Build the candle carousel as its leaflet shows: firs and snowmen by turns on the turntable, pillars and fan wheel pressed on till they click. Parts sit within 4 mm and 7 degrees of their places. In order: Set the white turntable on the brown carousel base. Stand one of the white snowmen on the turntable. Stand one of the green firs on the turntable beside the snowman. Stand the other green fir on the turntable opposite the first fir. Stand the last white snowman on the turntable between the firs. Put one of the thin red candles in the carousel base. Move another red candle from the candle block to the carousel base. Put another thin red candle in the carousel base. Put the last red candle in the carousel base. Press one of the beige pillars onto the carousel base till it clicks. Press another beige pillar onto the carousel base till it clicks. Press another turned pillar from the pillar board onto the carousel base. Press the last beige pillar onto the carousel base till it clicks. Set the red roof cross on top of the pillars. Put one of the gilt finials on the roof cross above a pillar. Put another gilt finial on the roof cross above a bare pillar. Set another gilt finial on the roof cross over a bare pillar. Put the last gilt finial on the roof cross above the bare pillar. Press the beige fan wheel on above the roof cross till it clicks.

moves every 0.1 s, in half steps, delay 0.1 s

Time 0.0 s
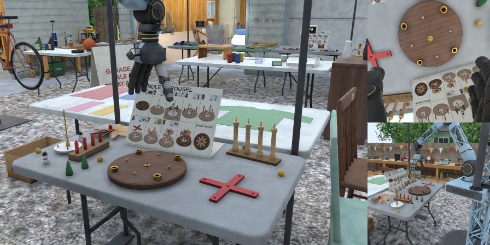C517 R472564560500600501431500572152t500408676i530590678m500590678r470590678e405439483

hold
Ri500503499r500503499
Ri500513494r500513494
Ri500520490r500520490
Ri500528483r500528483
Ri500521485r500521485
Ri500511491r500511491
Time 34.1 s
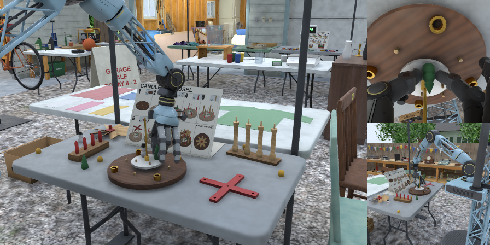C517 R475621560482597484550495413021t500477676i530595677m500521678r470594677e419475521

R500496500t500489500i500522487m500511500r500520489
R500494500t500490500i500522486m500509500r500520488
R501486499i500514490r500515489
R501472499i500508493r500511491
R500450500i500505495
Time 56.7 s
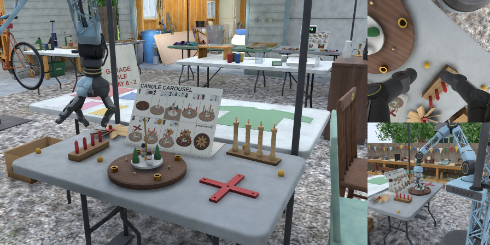C517 R414593563493600506400493494041t500467676i530622659m500531678r470625657e427450468

R415538563494506500500
R419544564494506500500
R428548561494506500500
R442550555497504500500
R457546547497504500500
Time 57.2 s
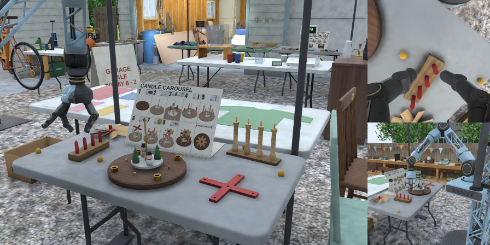C517 R392605581493600500400493501041t500467676i530622659m500531678r470625657e422459498

R477536534
R488526522
R496514510
hold
hold
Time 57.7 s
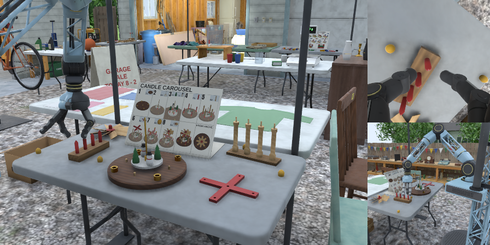C517 R389612586493600499400493502041t500467676i530622659m500531678r470625657e422464506

hold
hold
R497512500t500502500i500503498m500499500
R497526500t500506500m500495500
R497544500t500509500m500492500
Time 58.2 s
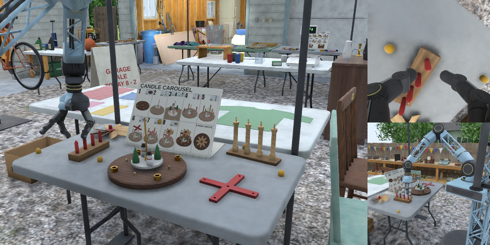C517 R389614586492600500400492502038t500468676i530624658m500529678r470625657e422465508

R500554500t500511500m500490500e511532526
R500550500t500511500m500489500
R500536500
R499518499t500504498i500499501m500495498r500499501
Rt500501500i500501500m500499500r500501500
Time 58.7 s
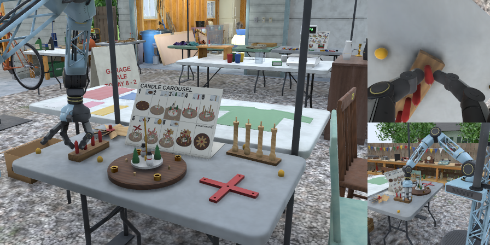C517 R388624586492600500400492502013t500481676i530624657m500517678r470624657e423471513

Rt500503499i500499501m500495499r500499501
Rt500508497i500495505m500488496r500495505
Rt500513495i500492507m500481492r500492507
Rt500513495i500491507m500481492r500491507
Ri500491507m500482492r500491507
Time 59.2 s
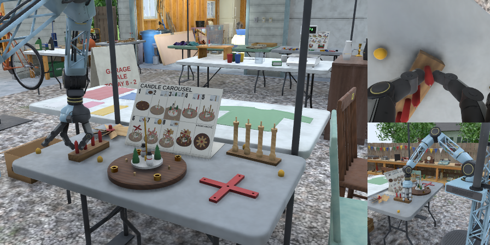C517 R388625586493600500400493502009t500482675i530619662m500515677r470619662e423471513

Ri500492506r500492506
Ri500493505r500493505
R500498500i500496503r500496503
R500488500
R501474499
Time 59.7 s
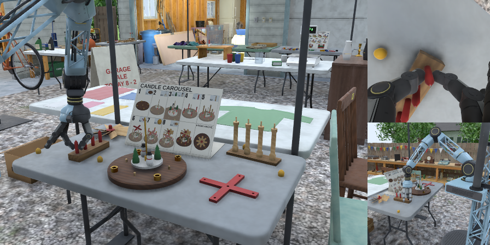C517 R388624586493600500400493502009t500482675i530609670m500515677r470609670e423471513

R507460493
R516452485
R538454464
R560460446
R574468434
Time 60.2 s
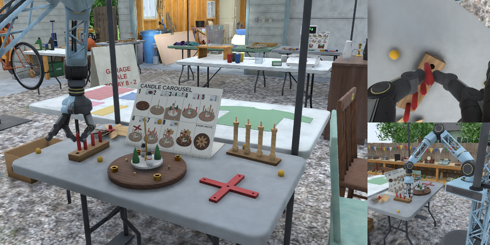C517 R394614581493600500400493502009t500482675i530608670m500515677r470608670e423464505

R578472430e533476414
R578476430e532480415
R580480427
R577484427499500501500
R580488427
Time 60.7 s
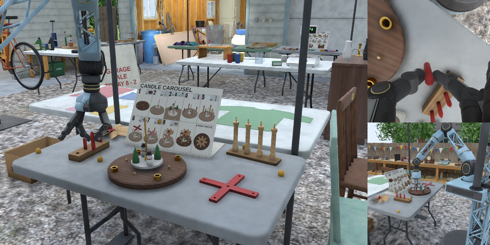C517 R416607561492600500400492502009t500482675i530608670m500515677r470608670e431457479

R580496427
R575506430
R564518442
R549528455
R529532475
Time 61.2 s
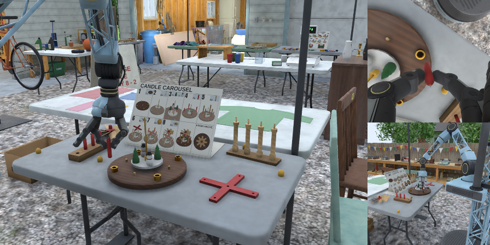C517 R433608545492600500400492501009t500482675i530608670m500515677r470608670e436456465

R514528488
R503516497
R501506499
hold
R500500500
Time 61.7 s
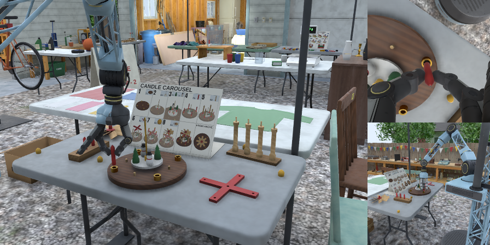C517 R436613543492600500400492502009t500482675i530608670m500515677r470608670e439459465

hold
R499504501
R500506503497500500500
R500508503
R499508501
R499506499
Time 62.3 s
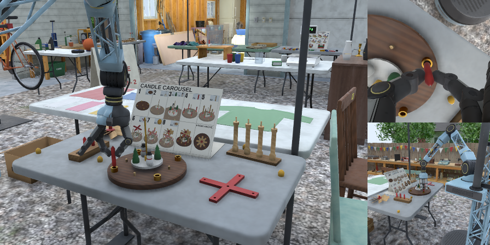C517 R436615543492600499400492502009t500482675i530608670m500515677r470608670e439460467

R500506500
R500506500
R500508500
R500510500
R500514500
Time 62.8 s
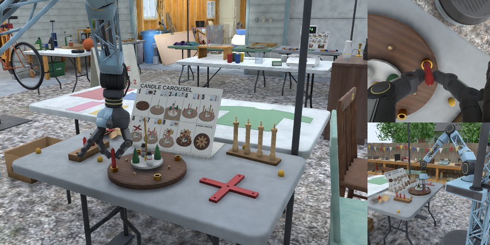C517 R436617543492600499400492502009t500482675i530608670m500515677r470608670e440462468

R500516500
R500516500
hold
hold
hold
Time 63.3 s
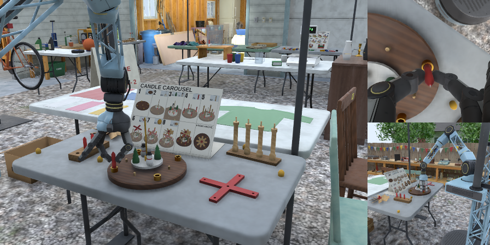C517 R436620543492600499400492502009t500482675i530608670m500515677r470608670e441463469

hold
Rt500509497m500486495
R500498500t500503499m500495498
Rt500499500m500501500
R500498500e504502493
Rt500499500
Rt500499500m500500499
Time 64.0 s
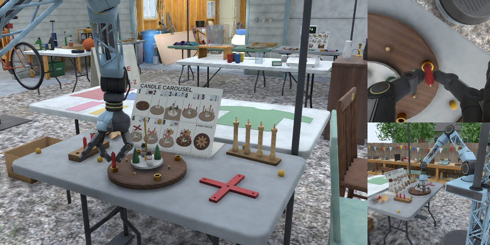C517 R436620543492600499400492502013t500481675i530608670m500517678r470608670e441463469

Rt500497500m500502500
R500498500t500492500i500505496m500508500r500505496
R500496500t500489500i500511492m500511501r500511492
R500494500t500489500m500511500
R500488500i500508494r500508494
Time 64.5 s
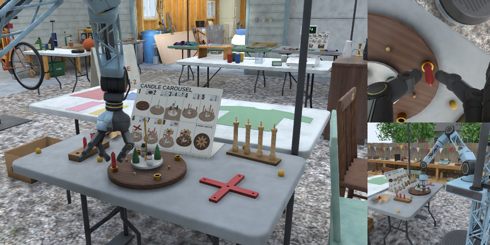C517 R436619543492600499400492502026t500474676i530610669m500523678r470610669e441463468

R500476500i500505496m500504500r500505496
R500456500i500505496r500505496
R497440503500502500500i500505495r500505495
R484432521500514500500i500505495r500505495
R466436543500530500500i500505496r500505496
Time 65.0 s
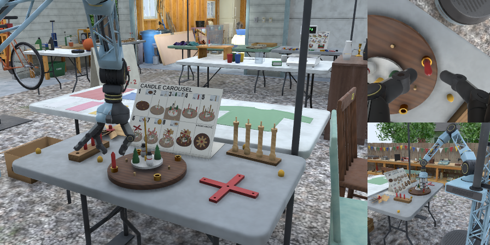C517 R436611543492600499400492502040t500467676i530620661m500530678r470620661e438458465

R449452565500544500500i500503497r500503497
R440472575500554500500i500503497r500503497
R436486582500558500500i500505496r500505496
R434490584500558500500i500503497r500503497
R436494582501556499500e455492573
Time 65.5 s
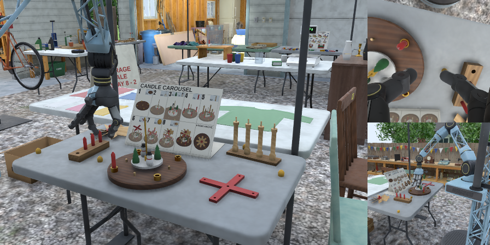C517 R421600562493600502412493546040t500467676i530620661m500531678r470620661e422449480

R437500578501556499500i500505496r500505496
R438506576500554500500i500503497
R438510576500552500500
R441516573501552499500i500505496r500505496
R444522570501550499500
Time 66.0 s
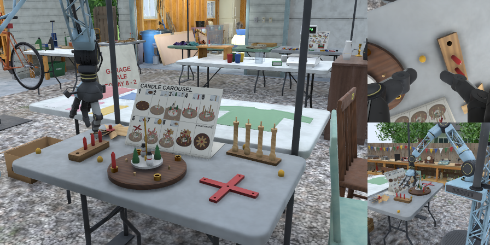C517 R406600581495600505441493580040t500467676i530618663m500531678r470622659e412450496

R449530565501544499500r500501498
R460538553501536499500i500505496
R472540534501524499500
R485534516503512500500i500502498r500501500
R495522506503504500500r500500501
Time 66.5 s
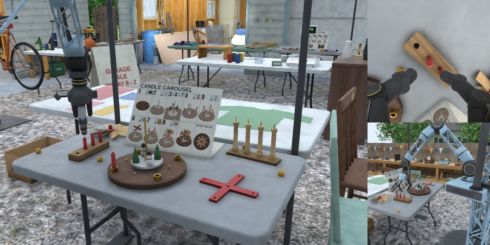C517 R395609596498600506474494596040t500467676i530624658m500531678r470624657e401455514

R500510500r500500501
hold
hold
Rr500501499
R501506499t500503500m500497500
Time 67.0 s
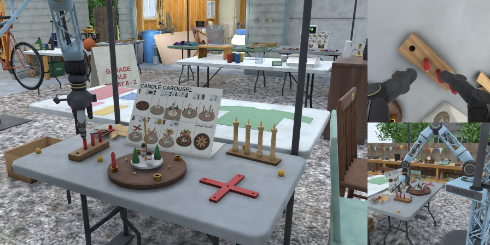C517 R394612597498600507476492597040t500467676i530625657m500531678r470623658e401456516

R501518499t500506500m500494500
R501534499t500510500m500491500
R501550499t500511500m500489500
R501552499t500511500m500489500
R501544499t500501500m500499500
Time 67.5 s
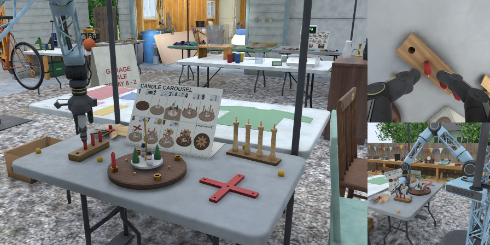C517 R394620596498600507476493597020t500477676i530625657m500520678r470623658e402461521

R500526500t500505498i500497503m500492497r500499500
Rt500502500i500499500m500498500r500502498
Rt500504501m500497501
Rt500502499m500497499r500504497
Rt500506497i500499500m500488495r500499500
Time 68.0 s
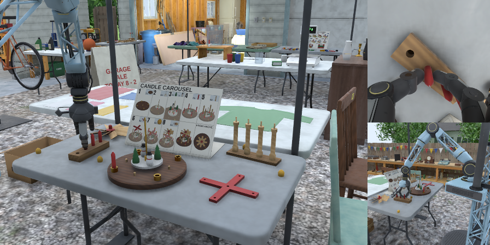C517 R394624596498600507476492597012t500481676i530620661m500517678r470622660e402463523

Rt500511495i500497503m500481491r500494505
Ri500495504r500492506
Rt500512496i500495504r500492506
Ri500494504r500492506
Rm500482493r500492505
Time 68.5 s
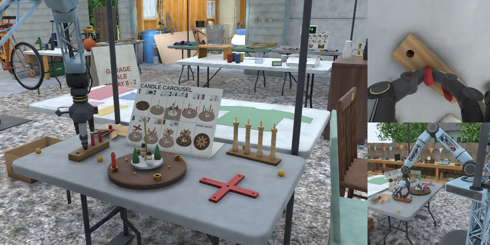C517 R394624596498600507476492597009t500482675i530613667m500514677r470614666e402463523

R500492500i500496502r500492505
R500480500i500495503m500482492r500492505
R504462498500502500500i500493504r500492505
R514446497499504499500i500493504r500493504
R538444491499510499500e512472457
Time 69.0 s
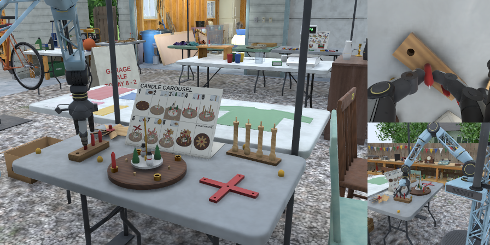C517 R395619596498600507477492597009t500482675i530604672m500515677r470602674e401459519

R570452486500518500500i500496502e528478452
R598466479499524501500
R611474477499528501500i500497501r500498500
R611484477500530500500
R612490475500530500500i500497501r500498501
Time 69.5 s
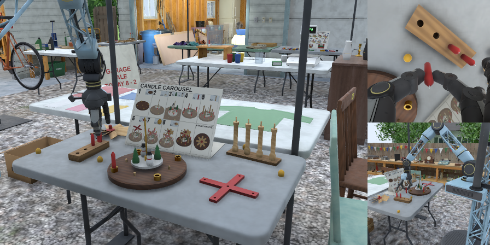C517 R413609592499600507493493599009t500482675i530599675m500515677r470598675e408455510

R612496475499528501500i500497501r500498501
R614500477499528499500
R605508477499528499500
R588514481499524499500
R567522486500518500500
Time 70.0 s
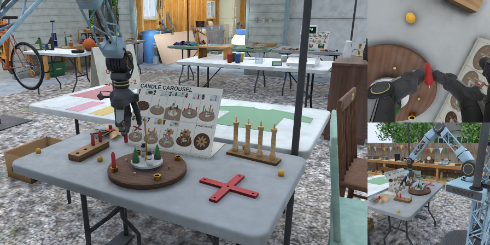C517 R442608586501600506519494598009t500482675i530595676m500514677r470595676e417458504

R541526491500510500500
R518520495
R507510498
hold
hold
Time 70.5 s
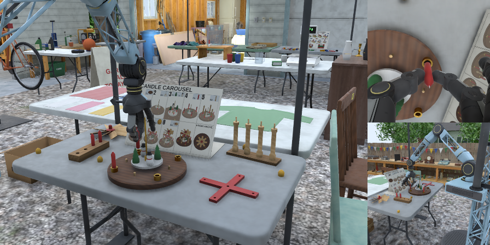C517 R453613584501600506527494596009t500482675i530595676m500514677r470595676e422462504

hold
R500504500500500497500
R500508500
R500510500
R500510500
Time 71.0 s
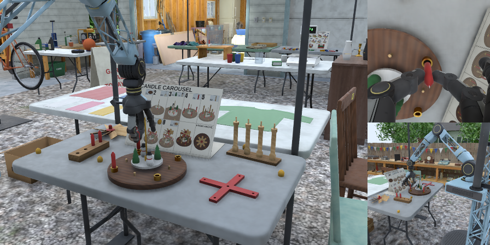C517 R453615584502600506527494596009t500482675i530595676m500514677r470595676e421463505

R500510500
R497510500
R500512500
R500514500
R500516500
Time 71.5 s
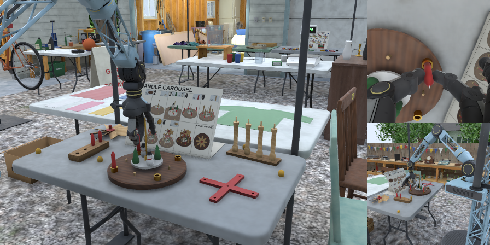C517 R453617584502600506527494596009t500482675i530595676m500514677r470595676e422464506

R500514500
R500510500
hold
hold
R501500499t500508497m500486495
R501498499t500503499m500495498
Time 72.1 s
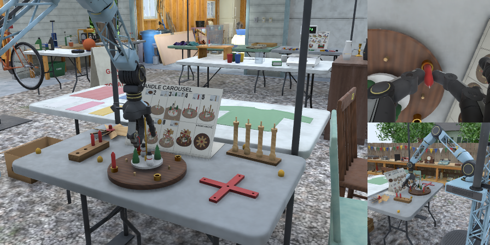C517 R453620584502600506527494596009t500482675i530595676m500514677r470595676e422466508

R500498500t500499500m500501500
R500498500
Rt500499500
Rt500499500m500500499
Rt500497500m500502500
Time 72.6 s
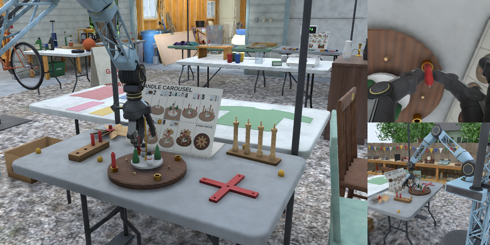C517 R453619584502600506527494596013t500480675i530595676m500517678r470595676e422465507

R500498500t500492500i500510495m500508500r500510495
Rt500489500i500519489m500511501r500519490
R499494499t500489500i500520488m500512500r500522486
R499486499t500493500i500518488m500508500
R500474500m500504500
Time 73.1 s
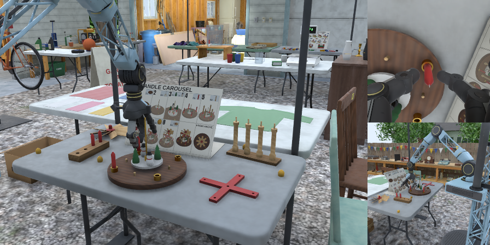C517 R453619584502600506527494596033t500471676i530611667m500527678r470613667e422465507

R500456500i500508494r500507495
R496442502500504500500r500507495e485470475
R469438513500518500500e466464490
R442450525500532500500i500501499r500505495e444464511
R418466539500544500500i500501499r500506495e428468531
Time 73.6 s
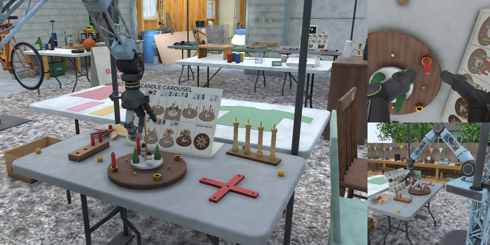C517 R451607584503600506532493594040t500467676i530624658m500530678r470619662e418458503

R408478541500550500500e423476540
R404484542499554499500e420482543
R401490543499554499500e418486545
R401496543501554499500e420492546
R404502542501554499500
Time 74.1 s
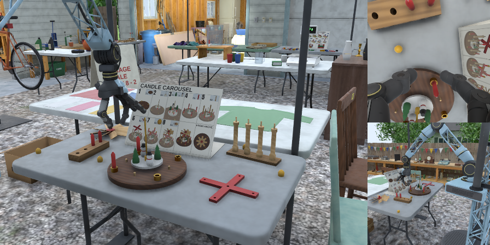C517 R425601596506600504574493567040t500467676i530625657m500530678r470625657e394452515

R406510541501554499500
R408520541500550500500
R426532533500540500500
R446538524500530500500
R469536513501518499500
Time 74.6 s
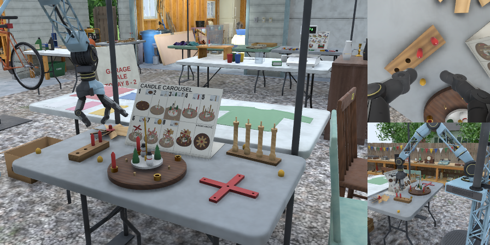C517 R402606606507600502595493529040t500467676i530625657m500530678r470625657e377456527

R485528505
R497518500500502500500
hold
hold
hold
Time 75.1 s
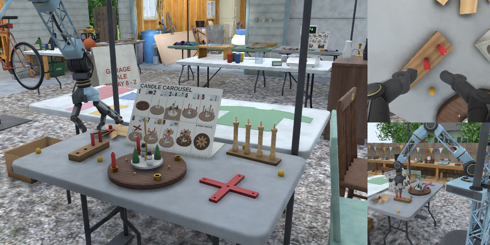C517 R399612607507600501597492523040t500467676i530625657m500530678r470625657e376458530

hold
R500512500t500501500m500499500
R500526500500498500500t500505500m500496500
R501544499t500508500m500492500
R501554499t500511500m500490500
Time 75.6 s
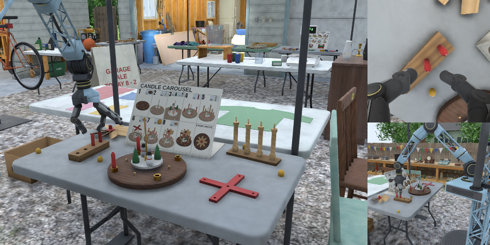C517 R399615608507600501597492525036t500469676i530625657m500528678r470625657e376461533

R500548500t500512500m500489500
R499536499t500511500m500489500
R500516500503500500500t500503499i500499501m500495499r500499501
Rt500499500i500500499m500501500r500499500
R500500500t500504498i500498501m500493497r500499501
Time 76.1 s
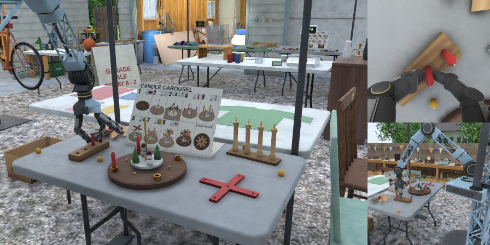C517 R399624607507600502597492525012t500481676i530625657m500517678r470625657e377465536

Rt500510496i500494505m500485494r500495504
Rt500514495i500493506m500480492r500493506
Ri500492506r500493506
Ri500492506r500492506
Ri500492505r500492506
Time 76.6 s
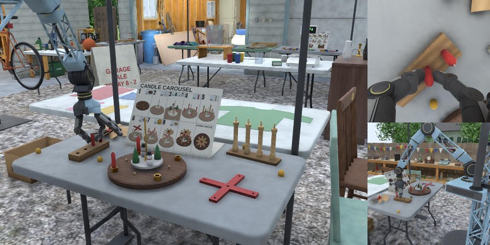C517 R399624607507600502597492524009t500483675i530616664m500515677r470617663e377465536

Ri500492505r500492506
R500498500i500492505r500492505
R500486500i500492505r500493504
R501472499i500492504
R506454497i500492504r500495503
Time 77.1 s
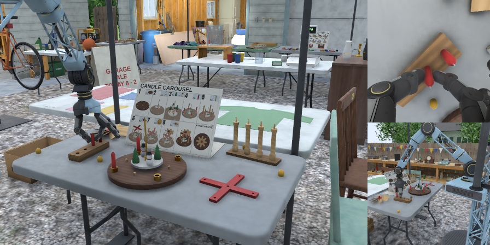C517 R399623608507600502597492524009t500483675i530605671m500515677r470606671e377464536

R513440495i500493504r500494503
R536432484500504500500
R563432473500506500500e529462451
R583440465499506501500i500498501r500497501
R592448462499506501500
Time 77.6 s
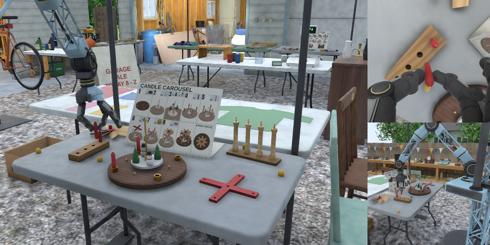C517 R406608604508600502597492522009t500483675i530596676m500515677r470599675e379456527

R594458459500508500500r500497501
R597462456500508500500
R600468456500508500500
R601472457500508500500
R601478457499508499500
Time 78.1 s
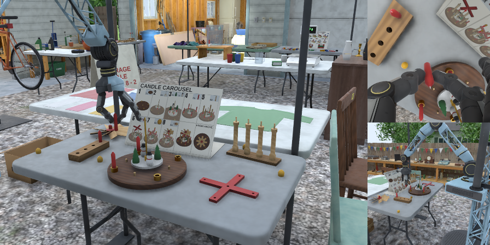C517 R434597592507600502599492515009t500483675i530595676m500515677r470595676e392450514

R603480456499508499500
R603486456500510500500
R603490456500510500500
R603498456500508500500
R603504456500508500500e557520479
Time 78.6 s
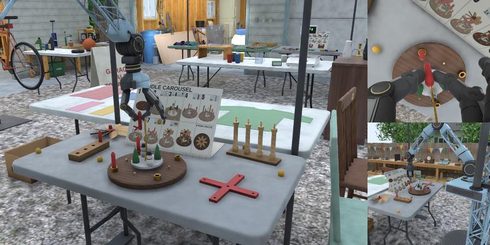C517 R461592581508600501599492507009t500483675i530595676m500515677r470595676e403451508

R601514454500508500500
R600524456500508500500
R592542462501508499500
R582558467501506499500
R558566475501504499500
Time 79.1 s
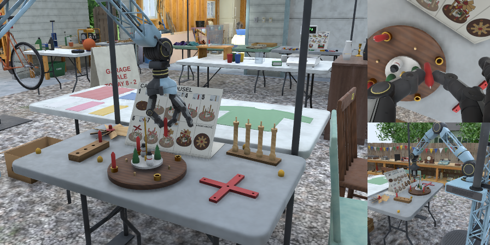C517 R486599570507600501600493500009t500483675i530595676m500515677r470595676e418461506

R535566483
R515554492499502499500
R507538495
R501518499
R499506499501500499500
